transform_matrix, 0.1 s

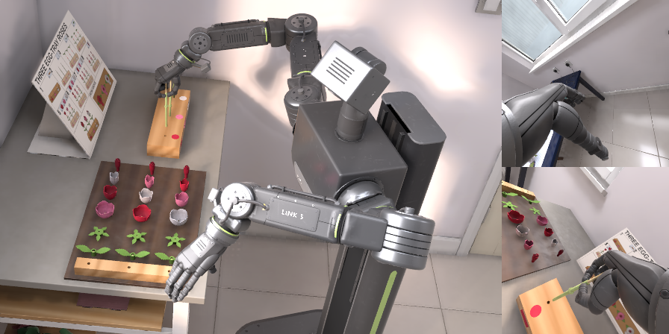R 363 -557 190, 6 1 -100, 99 14 6, 0, tips 15 30 90, 16 45 92, 6 38 54, -9 35 48, -18 34 44. L 484 272 353, 0 0 -100, -94 -34 0, 81, tips 13 10 103, 18 -89 104, 3 -90 105, -11 -90 102, -24 -88 86. Base. Camera 726 1116 1402, -28 -71 -65, -95 29 10
right matrix: -0.139 0.988 0.061 0.363 0.990 0.138 0.013 -0.557 0.004 0.063 -0.998 0.190; gripper: 0.000; thumb: 0.015 0.030 0.090; index: 0.016 0.045 0.092; middle: 0.006 0.038 0.054; ring: -0.009 0.035 0.048; little: -0.018 0.034 0.044
left matrix: 0.338 -0.941 -0.002 0.484 -0.941 -0.338 0.000 0.272 -0.001 0.002 -1.000 0.353; gripper: 0.081; thumb: 0.013 0.010 0.103; index: 0.018 -0.089 0.104; middle: 0.003 -0.090 0.105; ring: -0.011 -0.090 0.102; little: -0.024 -0.088 0.086
base: 0.000 0.000 0.000

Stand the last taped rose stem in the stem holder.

right matrix: -0.139 0.988 0.061 0.364 0.990 0.138 0.013 -0.556 0.004 0.063 -0.998 0.186; thumb: 0.016 0.034 0.088; index: 0.016 0.042 0.090; middle: 0.006 0.037 0.054; ring: -0.008 0.035 0.049
left matrix: 0.338 -0.941 -0.003 0.484 -0.941 -0.338 0.000 0.272 -0.001 0.003 -1.000 0.353
